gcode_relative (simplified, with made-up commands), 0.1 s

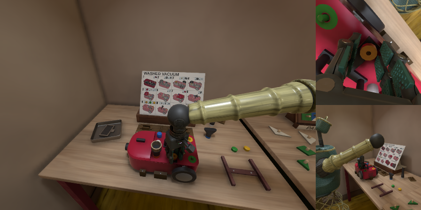R 466 62 152, 1 0 -100, -64 77 0, 38. Base. Camera 135 29 626, 81 28 -52, 33 -94 0

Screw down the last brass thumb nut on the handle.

G91 G1 X-0.3 Y-0.1 Z-0.9 A-0.4 B-0.2 C1.3 S37.7
